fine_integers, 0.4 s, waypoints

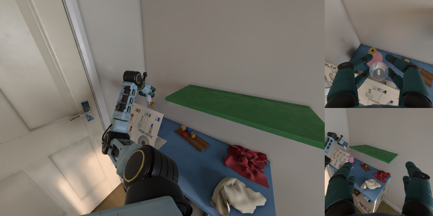R 373 -101 525, 30 95 -10, 95 -28 16, 112, tips 19 -66 131, 19 66 131, -19 66 131, -19 -66 131. L 111 786 363, 38 67 -63, 87 -49 0, 25, tips 19 21 131, 19 -21 131, -19 -24 132, -19 24 132. Base. Head 79 28. Camera 68 91 622, 17 87 -47, 98 -19 0
37283,-10096,52483,-14570,-12553,-14720,11170,1857,-6584,13116,1857,6569,13122,-1857,6569,13122,-1857,-6569,13122,11059,78647,36290,-21644,-12614,-10234,2535,1857,2054,13102,1857,-2100,13105,-1857,-2367,13159,-1857,2365,13176,0,0,0,13818,4918

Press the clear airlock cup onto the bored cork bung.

37338,-10142,52455,-14575,-12552,-14716,11170,1857,-6583,13116,1857,6567,13123,-1857,6567,13123,-1857,-6567,13123,13616,89358,33290,-19190,-15183,-9066,2549,1857,2057,13105,1857,-2125,13165,-1857,385,12111,-1857,-188,12178,25,-31,-4,13816,4918
